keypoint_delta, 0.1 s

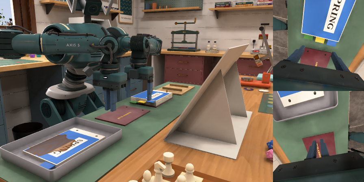R -88 238 749, 0 100 0, -86 0 51, 14. L 10 238 904, 1 100 0, 86 -1 -52, 90. Base. Camera 291, 0 23 97, 100 -1 0

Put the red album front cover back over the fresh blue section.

R496513490 L499514499
